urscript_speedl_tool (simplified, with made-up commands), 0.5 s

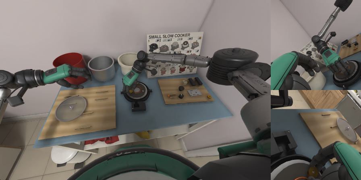R -23 462 356, 1 100 0, -79 0 -61, 17, tips 15 31 124, 24 63 126, 6 63 125, -10 40 64, -21 39 57. L -235 315 290, 51 81 28, -72 58 -38, 46, tips 15 -16 125, 24 -77 125, 6 -77 125, -10 -40 66, -21 -39 60. Base. Head -9 48. Camera 512, 1 79 62, 100 -1 0

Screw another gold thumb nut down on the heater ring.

right: speedl(in_tool([0.005, -0.001, 0.003, 0.01, -0.01, 1.55]), a=5)
right: rq_move(251)
right: set_thumb([0.002, 0.000, -0.001])
right: set_index([0.000, -0.002, -0.001])
right: set_middle([0.000, -0.003, 0.000])
right: set_ring([0.000, 0.000, -0.010])
right: set_little([-0.001, 0.001, -0.006])
left: speedl(in_tool([0.000, 0.000, 0.000, 0.00, 0.00, 0.00]), a=5)
left: rq_move(133)
left: set_thumb([0.000, 0.000, 0.000])
left: set_index([0.000, 0.000, 0.000])
left: set_middle([0.000, 0.000, 0.000])
left: set_ring([0.000, 0.000, 0.000])
left: set_little([0.000, 0.000, 0.000])
set_base([0.000, 0.000, 0.000])
set_head([0.00, 0.00])
